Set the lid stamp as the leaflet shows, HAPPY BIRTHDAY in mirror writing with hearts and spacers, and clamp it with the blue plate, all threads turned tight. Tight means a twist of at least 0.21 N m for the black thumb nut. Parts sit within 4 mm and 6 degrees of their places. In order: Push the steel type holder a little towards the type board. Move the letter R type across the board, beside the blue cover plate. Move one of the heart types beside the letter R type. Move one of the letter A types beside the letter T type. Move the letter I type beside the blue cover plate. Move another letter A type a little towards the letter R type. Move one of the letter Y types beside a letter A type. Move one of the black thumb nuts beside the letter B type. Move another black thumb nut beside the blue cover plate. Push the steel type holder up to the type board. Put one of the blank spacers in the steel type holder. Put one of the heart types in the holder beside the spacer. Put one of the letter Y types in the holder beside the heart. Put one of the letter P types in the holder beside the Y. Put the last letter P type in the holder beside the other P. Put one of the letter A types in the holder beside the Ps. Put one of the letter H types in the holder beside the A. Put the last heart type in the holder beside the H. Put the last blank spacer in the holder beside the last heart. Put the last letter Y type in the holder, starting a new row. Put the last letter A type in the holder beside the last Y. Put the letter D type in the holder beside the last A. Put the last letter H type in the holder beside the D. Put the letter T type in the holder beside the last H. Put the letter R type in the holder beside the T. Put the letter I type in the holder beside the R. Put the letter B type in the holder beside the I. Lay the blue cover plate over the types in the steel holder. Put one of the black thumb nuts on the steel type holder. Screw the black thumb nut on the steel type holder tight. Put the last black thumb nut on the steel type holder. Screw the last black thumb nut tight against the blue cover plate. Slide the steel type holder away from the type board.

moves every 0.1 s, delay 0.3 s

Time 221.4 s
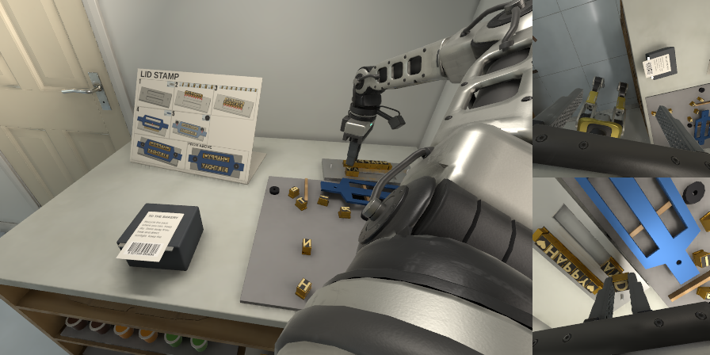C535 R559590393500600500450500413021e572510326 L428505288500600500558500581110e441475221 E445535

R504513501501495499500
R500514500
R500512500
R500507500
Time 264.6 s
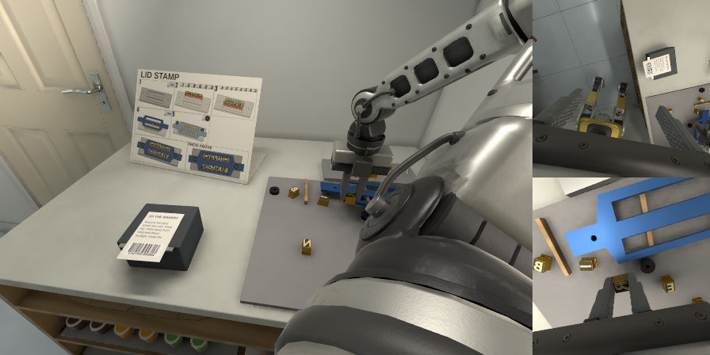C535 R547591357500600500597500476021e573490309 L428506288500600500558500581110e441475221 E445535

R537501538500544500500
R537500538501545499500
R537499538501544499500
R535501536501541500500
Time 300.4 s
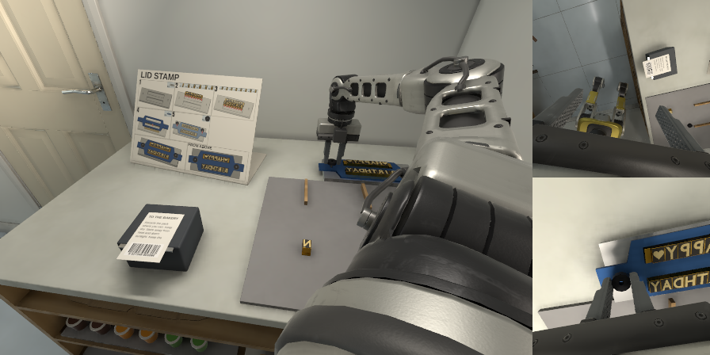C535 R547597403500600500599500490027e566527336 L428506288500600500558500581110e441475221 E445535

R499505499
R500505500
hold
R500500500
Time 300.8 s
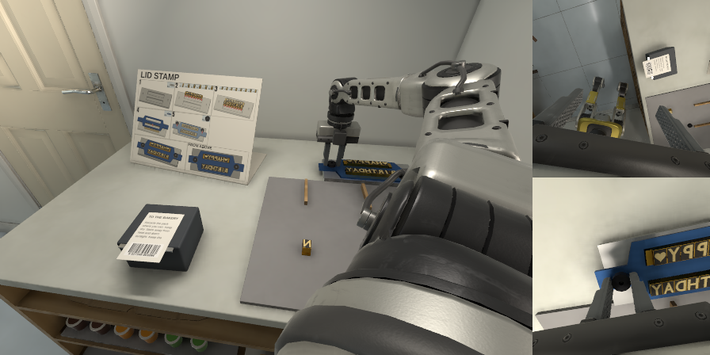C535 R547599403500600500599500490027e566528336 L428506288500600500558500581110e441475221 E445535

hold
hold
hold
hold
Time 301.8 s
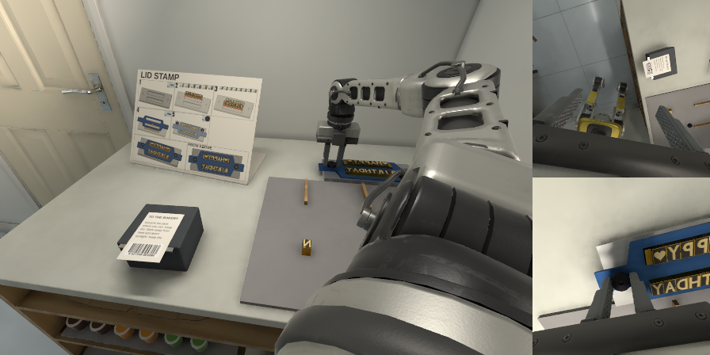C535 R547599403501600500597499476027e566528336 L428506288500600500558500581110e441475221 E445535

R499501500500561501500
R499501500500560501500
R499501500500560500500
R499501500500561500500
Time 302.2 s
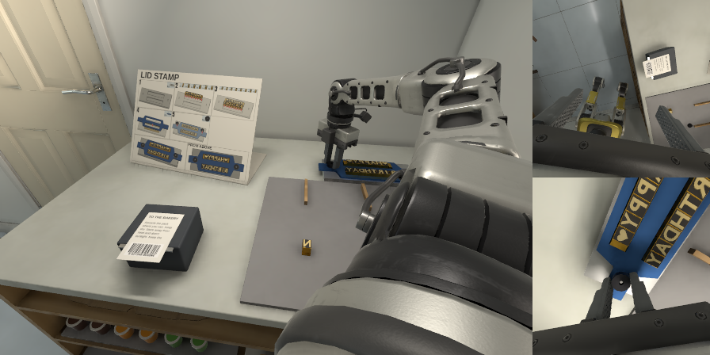C535 R547599403500600500543500410027e566527336 L428506288500600500558500581110e441475221 E445535

R499501500500561501500
R499501500500561501500
R499501500500560500500
R499501500500560500500
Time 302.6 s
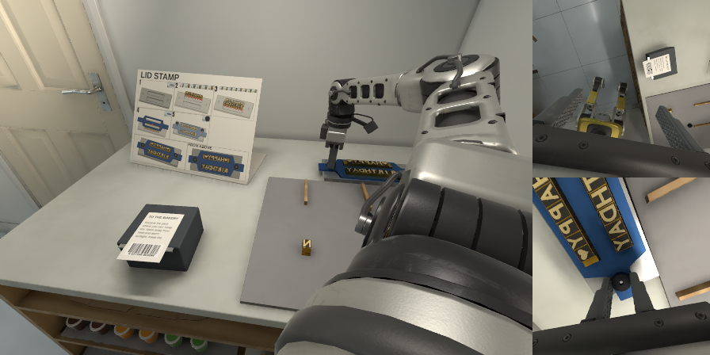C535 R547599403501600500456500410027e565526336 L428506288500600500558500581110e441475221 E445535

R499501500500561501500
R499501500500561501500
R499501500500560500500
R499501500500560500500
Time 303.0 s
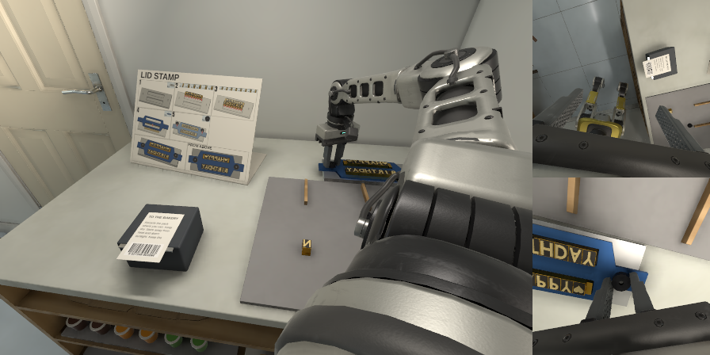C535 R547599403500600500402500478027e564524336 L428506288500600500558500581110e441475221 E445535

R499501500500561501500
R499501500500561501500
R499501500500561501500
R499501500500561501500
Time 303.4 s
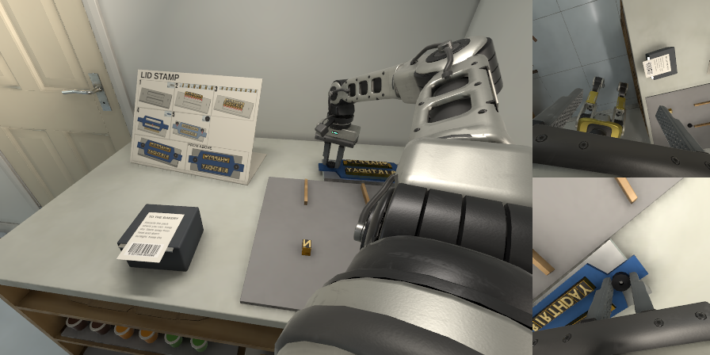C535 R547599403501600500422500563027e562521337 L428506288500600500558500581110e441475221 E445535

R499501500500560501500
R499501500499560500500
R499501500499557500500
R499501500500536500500
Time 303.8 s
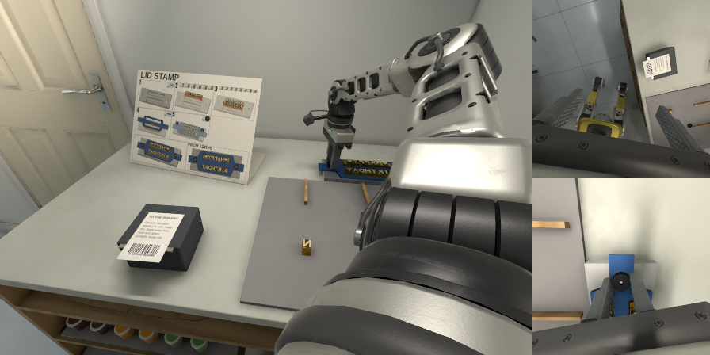C535 R547599403500600500501500600027e560518337 L428506288500600500558500581110e441475221 E445535

R499501500500509501510
R499501500500479501508
R500501500500455500500
R501500500500445500500
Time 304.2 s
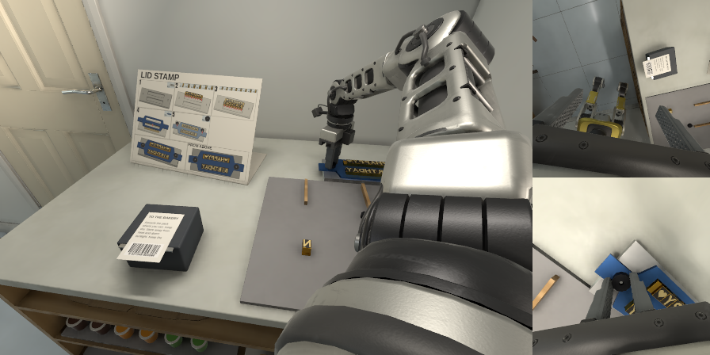C535 R547599403501600500569500572027e556515338 L428506288500600500558500581110e441475221 E445535

R501500500500443500500
R500500500501443500500
R499500500501443500500
R500500500500443500500
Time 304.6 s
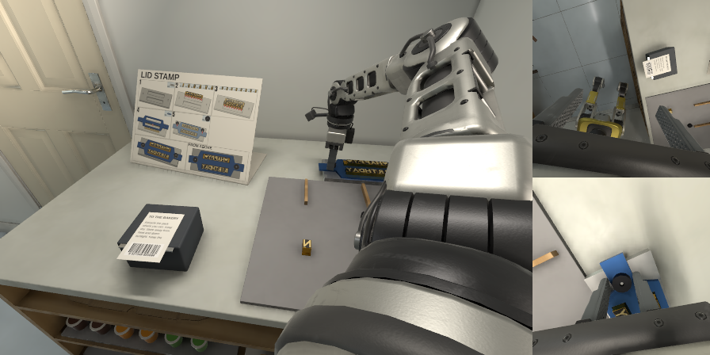C535 R547600403500600500523500597035e559517338 L428506288500600500558500581110e441475221 E445535

R501500500500443500500
R501500500500443499500
R500500500500443499500
R499500500500444500500
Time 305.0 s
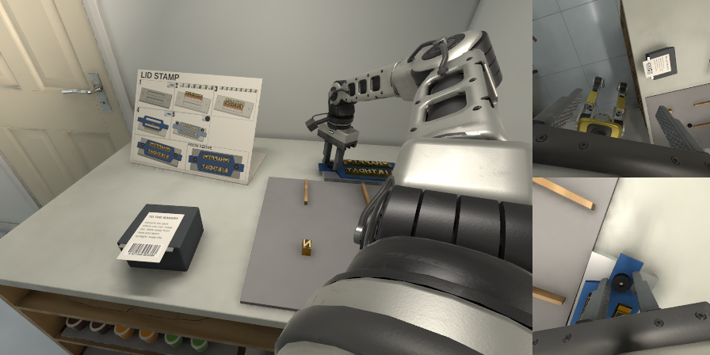C535 R546600403500600500442500582035e562520337 L428506288500600500558500581110e441475221 E445535

R500500500500444501500
R500500500500443500500
R500500500501443500500
R500501500500443500500
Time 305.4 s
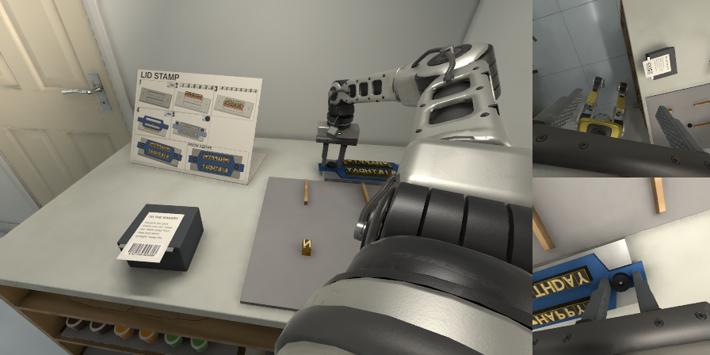C535 R547600403500600500401500511035e564523337 L428506288500600500558500581110e441475221 E445535

R500500500500443500500
R500500501500443500500
R500500500500443500500
R500500500500443500500
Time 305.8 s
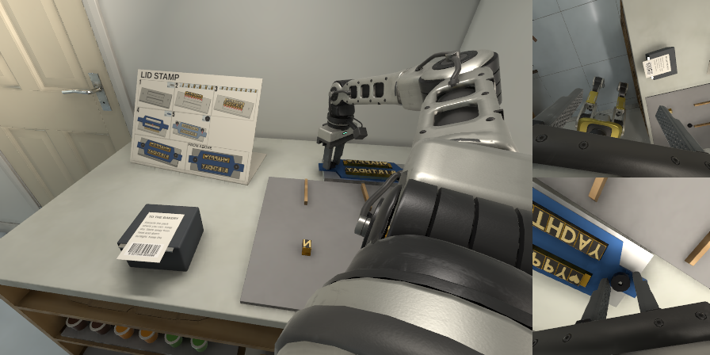C535 R547600403500600500426500433035e565525336 L428506288500600500558500581110e441475221 E445535

R500500500500443500500
R500500500500443500500
R501500500500443500500
R500500500500443500500
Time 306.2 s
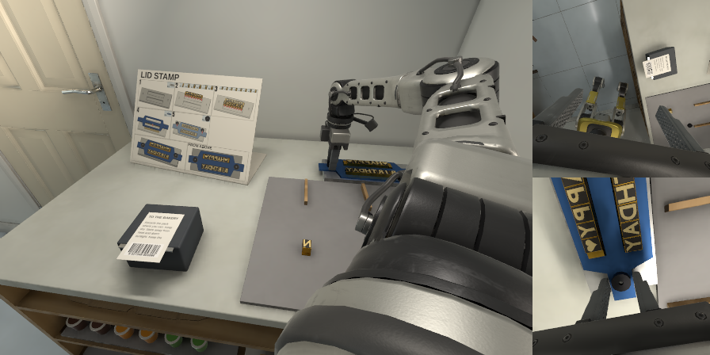C535 R547600403500600500501500400035e566527336 L428506288500600500558500581110e441475221 E445535

R500500500500444500500
R500500499500444500500
R500500499500447500500
R500500500500466500500
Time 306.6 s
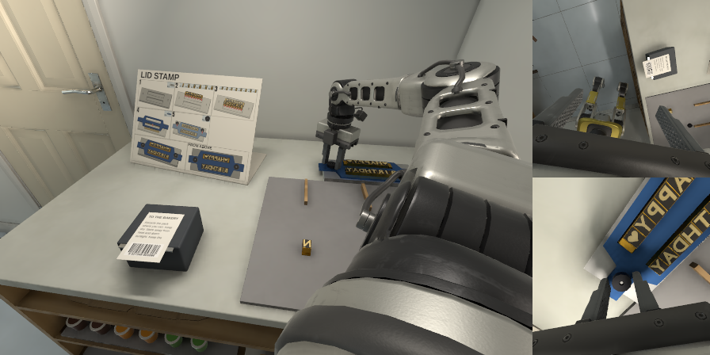C535 R547600403500600500576500435035e566528336 L428506288500600500558500581110e441475221 E445535

R500501500500491500482
R500500500500522500500
R500500500500545500500
R499500500500555500500
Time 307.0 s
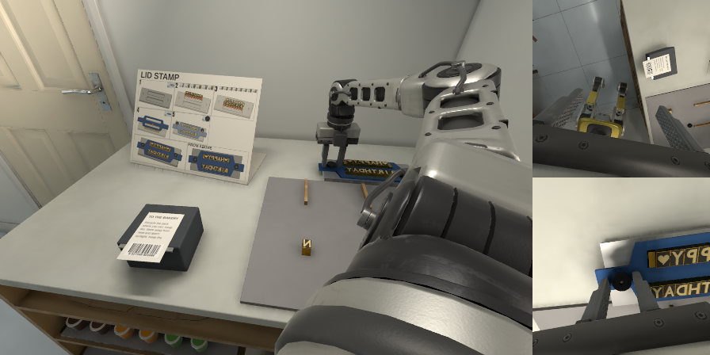C535 R546600403500600500600500496035e566528336 L428506288500600500558500581110e441475221 E445535

R500500500500557500500
R500500500500557500500
R500500500500557500500
R499500500500557500500
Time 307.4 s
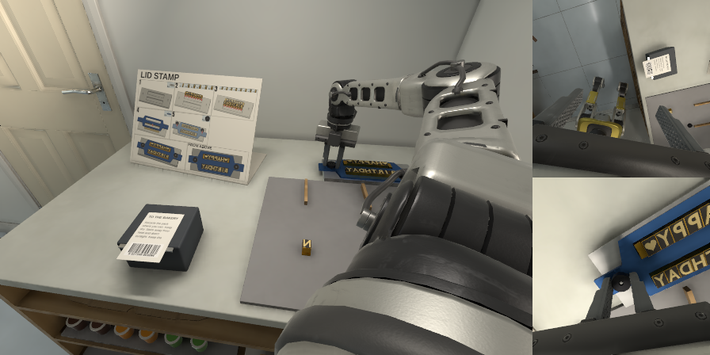C535 R547600403500600500586500449027e566528336 L428506288500600500558500581110e441475221 E445535

R500500500500557500500
R500500500500557501500
R500500500500557500500
R500500500500557500500
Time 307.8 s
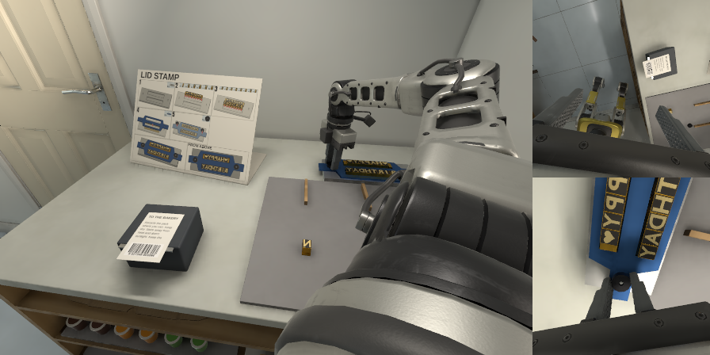C535 R547600403500600500518500402027e566527336 L428506288500600500558500581110e441475221 E445535

R500500500500557500500
R499500500500557500500
R499500500500557500500
R499500500500557500500
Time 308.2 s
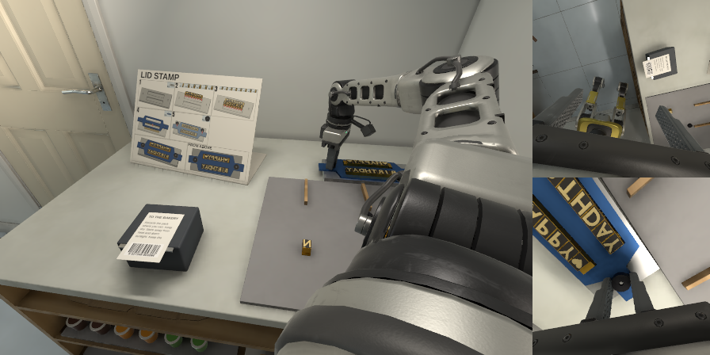C535 R547600403500600500439500421027e565526336 L428506288500600500558500581110e441475221 E445535

R500500500500557500500
R499500500500557501500
R499500500500557500500e495491500
R499500500500557500500
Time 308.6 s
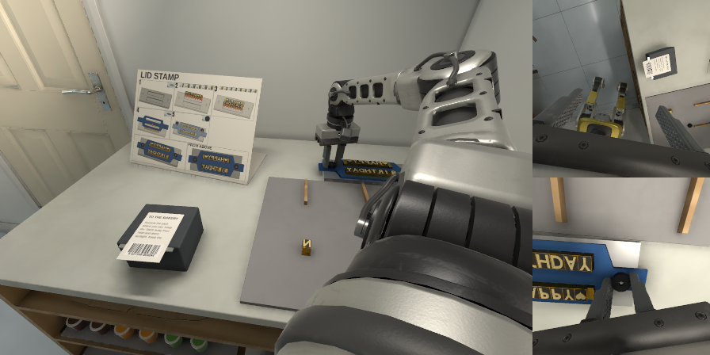C535 R547600403500600500400500494027e564524336 L428506288500600500558500581110e441475221 E445535

R499500500500557500500
R499500500500557501500
R499500500500557501500
R499500500500557500500
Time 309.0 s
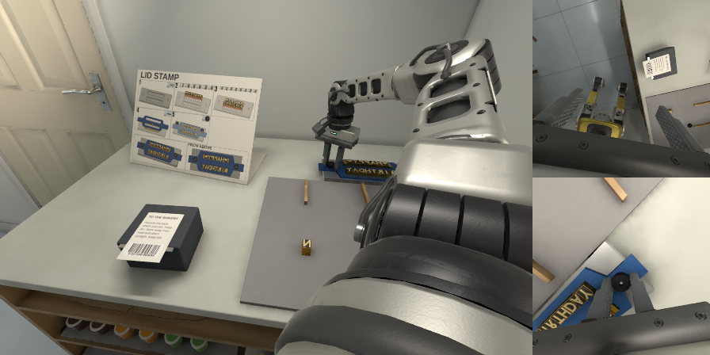C535 R547600403500600500429500571027e562521337 L428506288500600500558500581110e441475221 E445535

R499500500500557500500
R499500500500557501500
R499500500500553501500
R499500500500533500500
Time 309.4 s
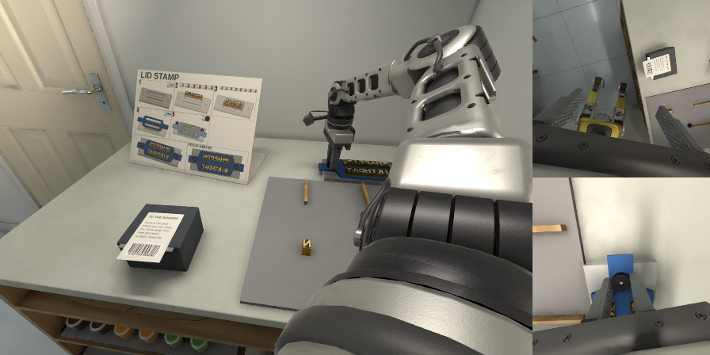C535 R547600403500600500495500600027e560518338 L428506288500600500558500581110e441475221 E445535

R499500500500512500500
hold
hold
R499500500500476500510
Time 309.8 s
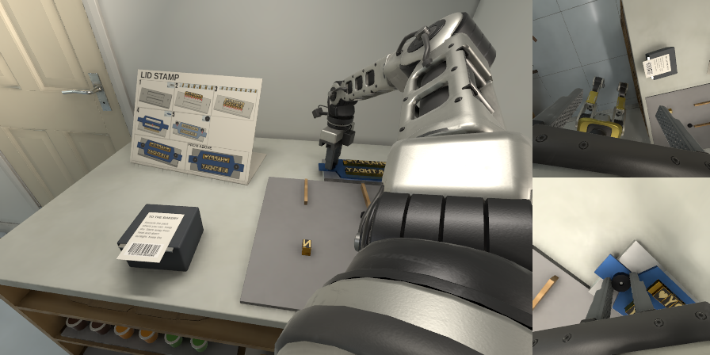C535 R547600403500600500567500574027e557515338 L428506288500600500558500581110e441475221 E445535

R499500500500453500507
R500500500500443500500
R501500500500442500500
R501500500500443500500
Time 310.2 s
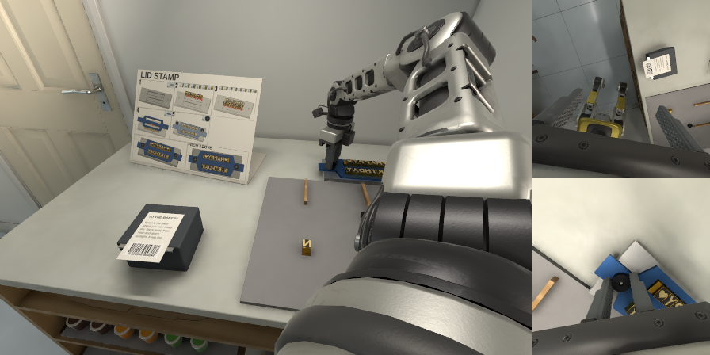C535 R547600403500600500561500579033e557516338 L428506288500600500558500581110e441475221 E445535

R500500500500443500500
R500500500500443500500
R500500500500443500500
R500500500500444500500
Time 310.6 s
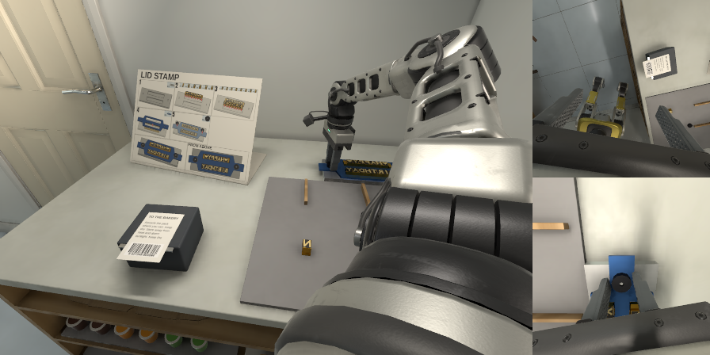C535 R546600403500600500491500600034e561519337 L428506288500600500558500581110e441475221 E445535

R500500500501444500500
R500500500501443500500
R500501500500443500500
R500500500500443500500
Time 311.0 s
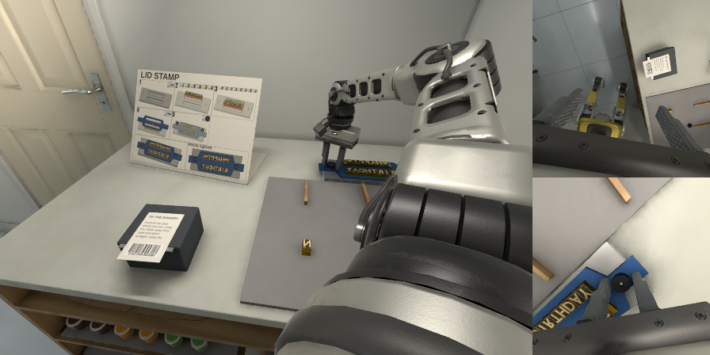C535 R547600403500600500414500551034e563522337 L428506288500600500558500581110e441475221 E445535

R500500500500443500500
R500500500500443499500
R500500500500443500500
R500500500500443500500
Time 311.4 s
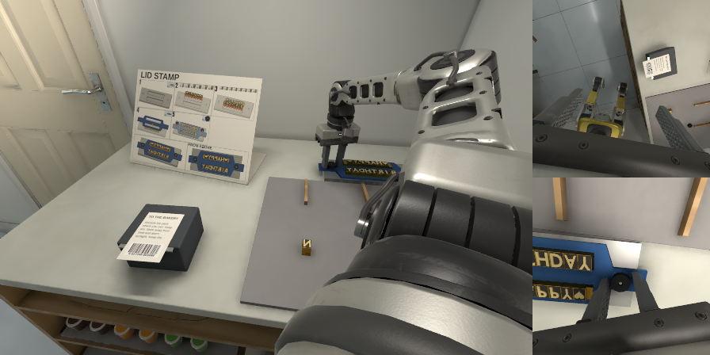C535 R546600403500600500402500480034e565524336 L428506288500600500558500581110e441475221 E445535

R500500500500443500500
R500500500500443500500
R500500500500444500500
R500500500500444500500
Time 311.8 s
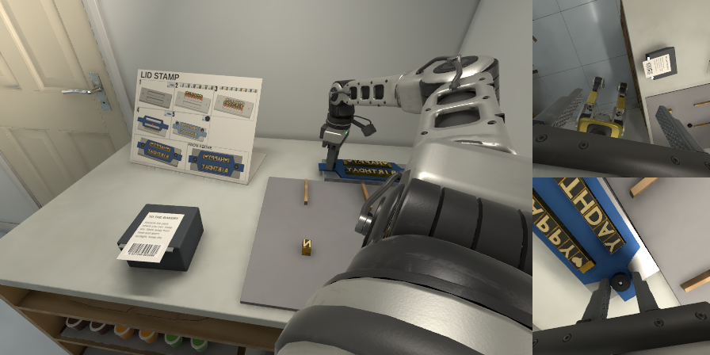C535 R547600403500600500460500408034e565526336 L428506288500600500558500581110e441475221 E445535

R500500500500443500500
R500500500500443500500
R500501500500443500500
R500500500500443500500
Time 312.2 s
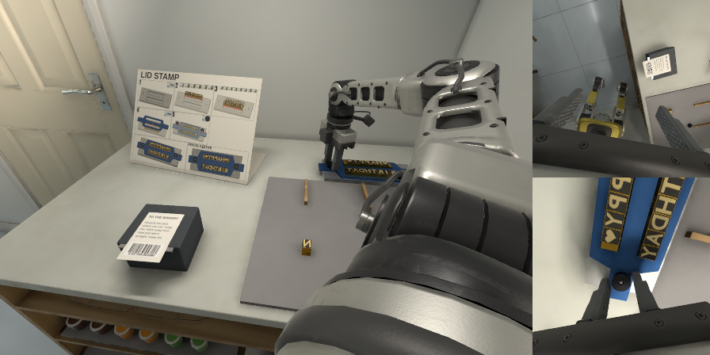C535 R546600403500600500542500409034e566528336 L428506288500600500558500581110e441475221 E445535

R500500500500447500500
R500500500500466500500
R500500500500492500483
R500500500500523500500
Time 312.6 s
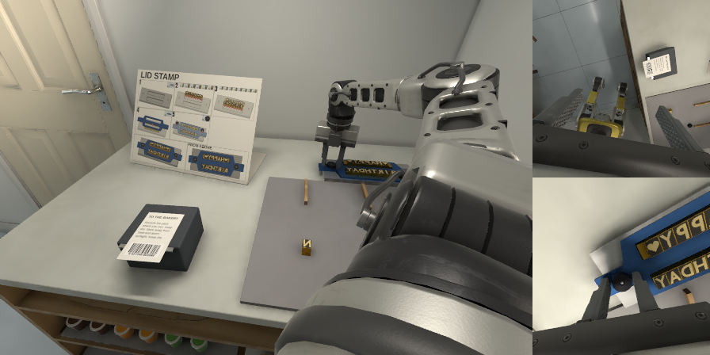C535 R546600403500600500596500471034e566529336 L428506288500600500558500581110e441475221 E445535

R500500500500548500500
R499500500500559500500
R499500500500560500500
R499500500500560500500
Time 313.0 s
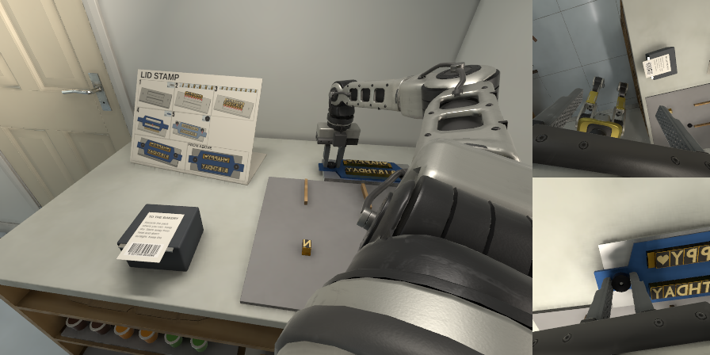C535 R547600403500600500599500486027e566529336 L428506288500600500558500581110e441475221 E445535

R499500500500561501500
R499500500500561501500
R499500500500560500500
R499500500500560500500
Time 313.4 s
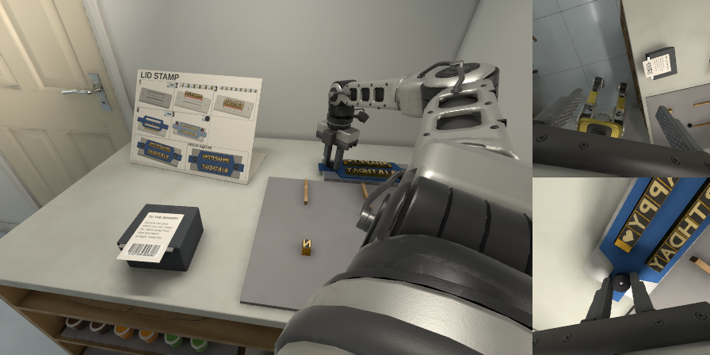C535 R547600403500600500561500421027e566528336 L428506288500600500558500581110e441475221 E445535

R499500500500561500500
R499500500500561500500
R499500500500561500500
R499500500500560500500
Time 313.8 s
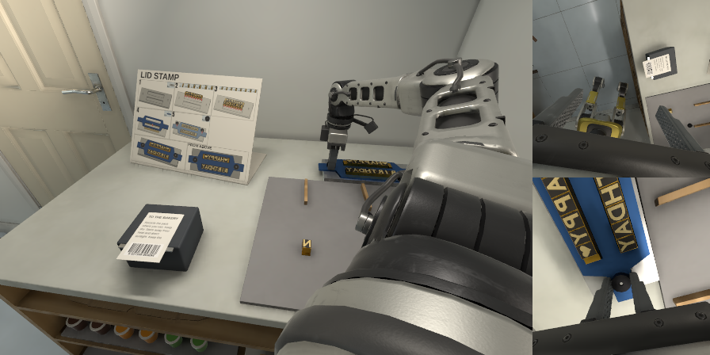C535 R547600403500600500466500406027e566527336 L428506288500600500558500581110e441475221 E445535

R499500500500560500500
R499500500500561500500e496491500
R499500500500561500500
R499500500500560500500
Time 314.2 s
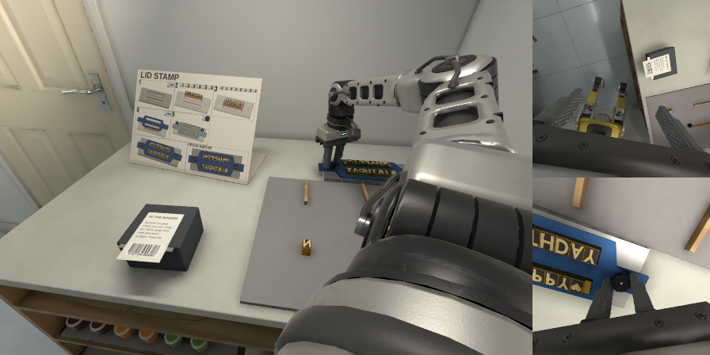C535 R547600403500600500405500468027e565526336 L428506288500600500558500581110e441475221 E445535

R499500500500560500500
R499500500500561500500
R499500500500561500500
R499500500500561500500
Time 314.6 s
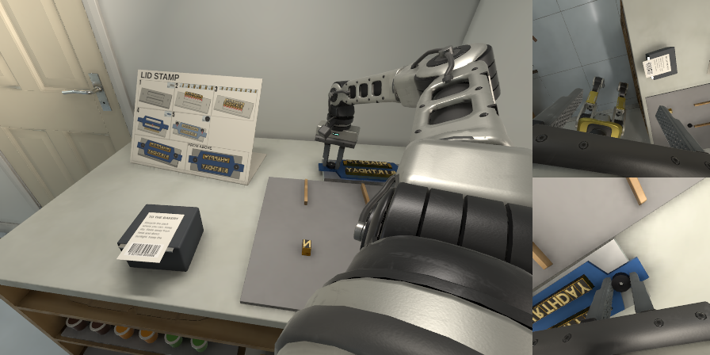C535 R547600403500600500411500545027e563523337 L428506288500600500558500581110e441475221 E445535

R499500500500560501500
R499500500500560501500
R499500500500557500500
R499500500500536500500
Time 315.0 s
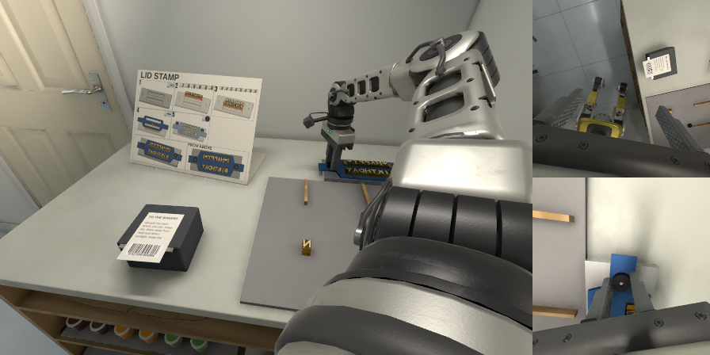C535 R547600403500600500480500598027e561520337 L428506288500600500558500581110e441475221 E445535

R499500500500509500510
R499500500500478500507
R501500500500455500500
R501500500500445500500
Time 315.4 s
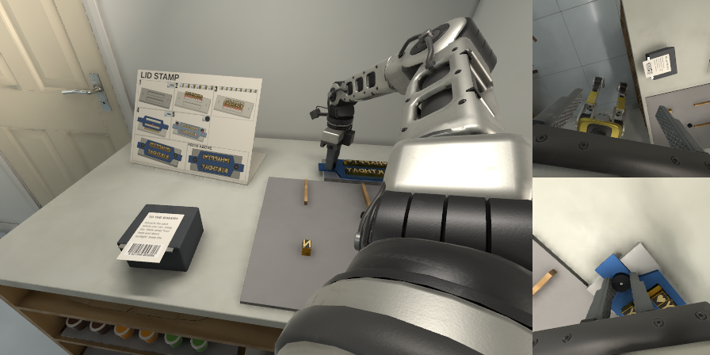C535 R547600403500600500561500579027e558516338 L428506288500600500558500581110e441475221 E445535

R501501500500444500500
R500500500500443500500
R500500500500443500500
R500500500501443500500
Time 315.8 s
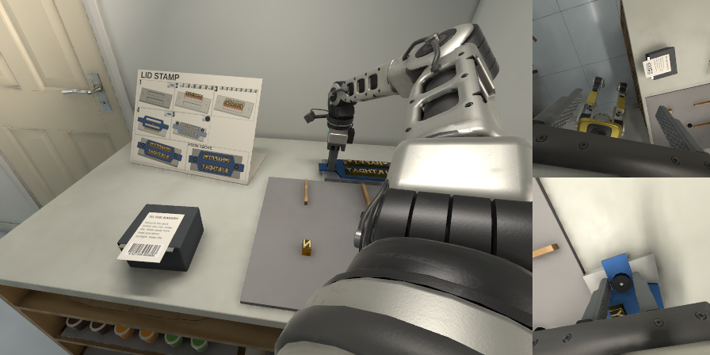C535 R547600403500600500523500597034e560519338 L428506288500600500558500581110e441475221 E445535

R500500500500443500500
R500500500500443500500
R500500500500444500500
R500500500500443500500
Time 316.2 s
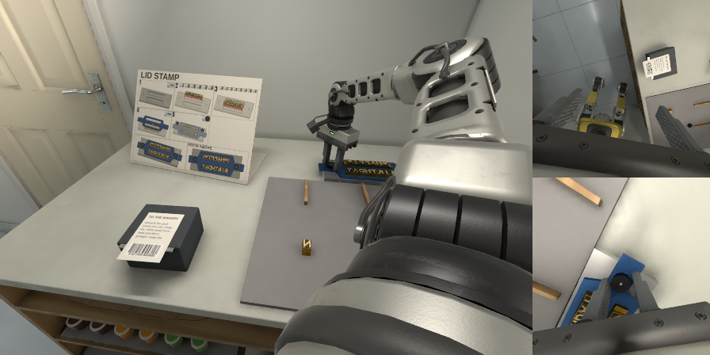C535 R547601403500600500434500575034e563522337 L428506288500600500558500581110e441475221 E445535

R500500500501443500500
R500501500501443500500
R500500500500443500500
R500500500500443500500
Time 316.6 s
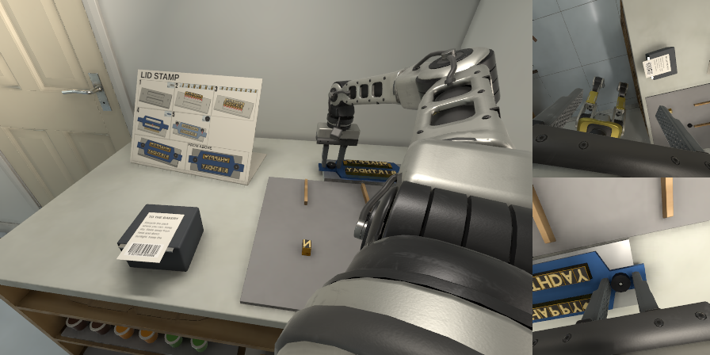C535 R546600403500600500401500511034e564525337 L428506288500600500558500581110e441475221 E445535

R500500501500443500500
R500500500500444500500
R500500500500444500500
R500500500501443500500
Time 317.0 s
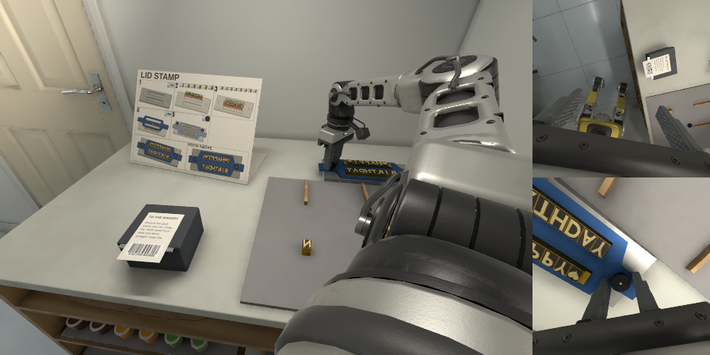C535 R546600403500600500426500433034e565526336 L428506288500600500558500581110e441475221 E445535

R500500500500443500500
R500500500500443499500
R500500500500443500500
R500500499500443500500
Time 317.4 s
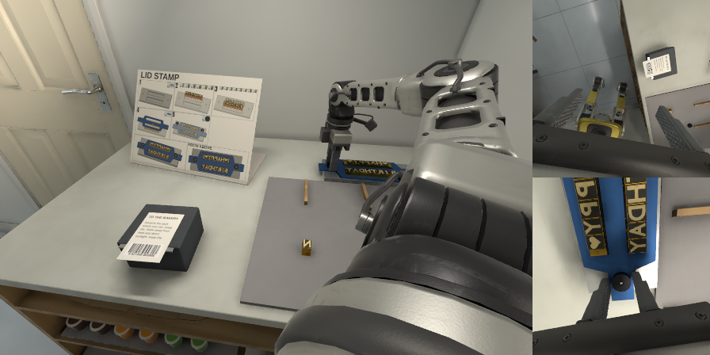C535 R546600403500600500501500400034e566528336 L428506288500600500558500581110e441475221 E445535

R500500499500443500500
R500500500500443500500
R500501500500447500500
R500500500500467500500
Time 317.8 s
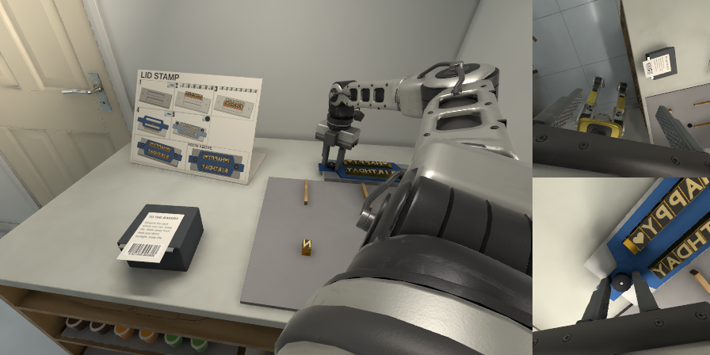C535 R547600403500600500575500434034e566528336 L428506288500600500558500581110e441475221 E445535

R500500500500488500500
hold
hold
R500500500500524500483
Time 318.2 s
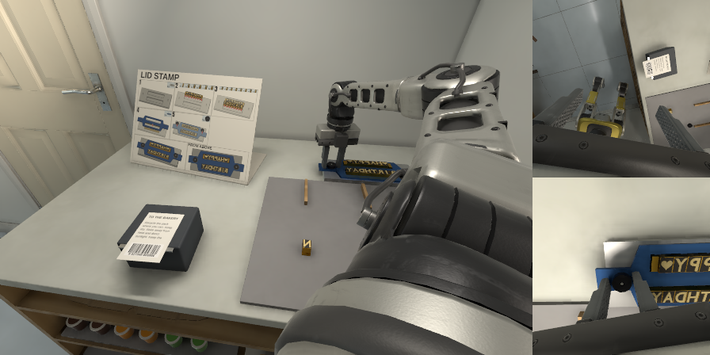C535 R546601403500600500600500507034e566529336 L428506288500600500558500581110e441475221 E445535

R500500500500547500500
R500500500500556500500
R499499500500557500500
R499499500500557500500
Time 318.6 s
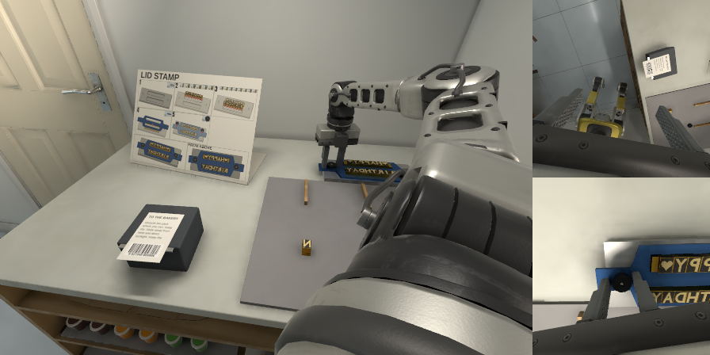C535 R546601403500600500600500507034e566529336 L428506288500600500558500581110e441475221 E445535

R500500500500557500500
R499500500500557500500
R499500500500557500500
R499500500500557501500
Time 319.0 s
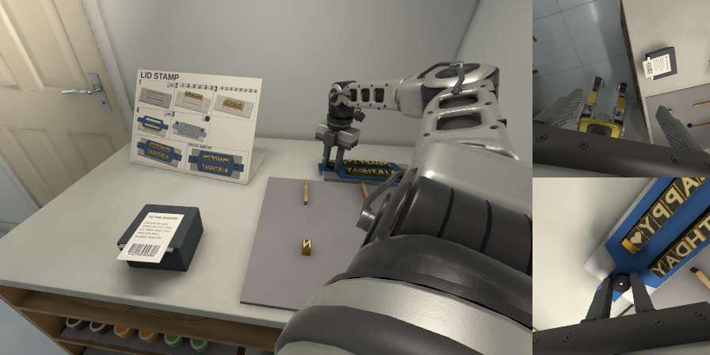C535 R547601403500600500573500431027e566528336 L428506288500600500558500581110e441475221 E445535

R499500500500557501500
R499500500500557500500
R499500500500557500500
R499500500500557500500
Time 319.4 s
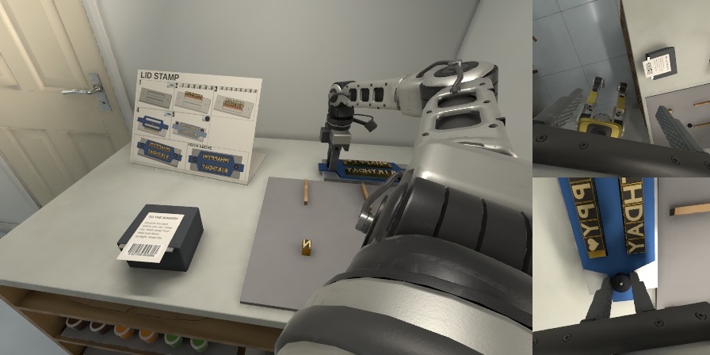C535 R547601403500600500487500401027e566528336 L428506288500600500558500581110e441475221 E445535

R499500500500557500500
R499500500500557500500
R499500500500557500500
R499500500500557500500e495491501
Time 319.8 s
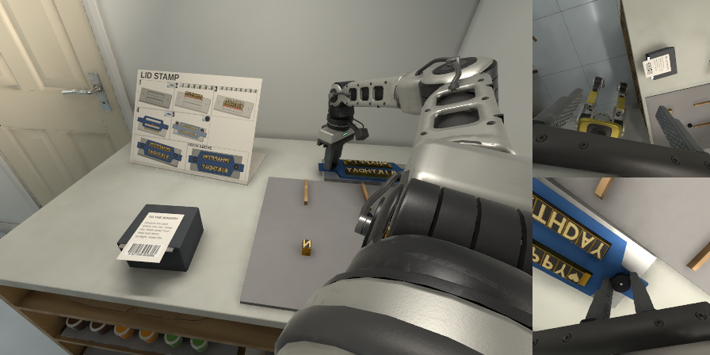C535 R547601403500600500423500436027e565527336 L428506288500600500558500581110e441475221 E445535

R499500500500557500500
R499500500500557500500
R499500500500557500500
R499500500500557500500
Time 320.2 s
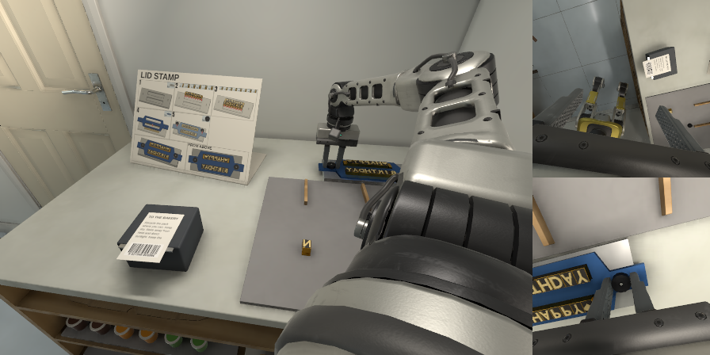C535 R547601403500600500403500525027e564524337 L428506288500600500558500581110e441475221 E445535

R499500500500557500500
R499500500500557500500
R499500500500557501500
R499500500500557501500
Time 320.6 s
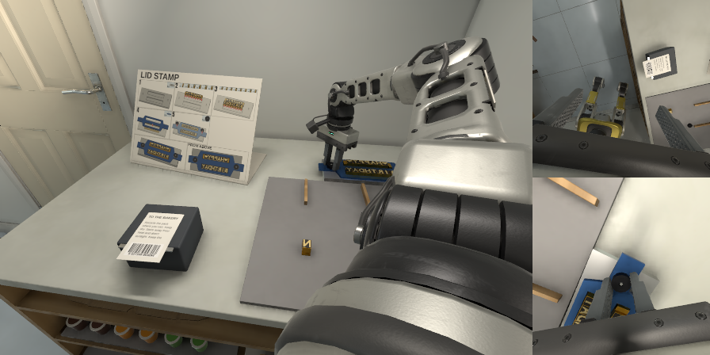C535 R547601403500600500446500584027e562521337 L428506288500600500558500581110e441475221 E445535

R499500500500553500500
R499500500500533500500
R499500500500508500510
R499500500500478500507
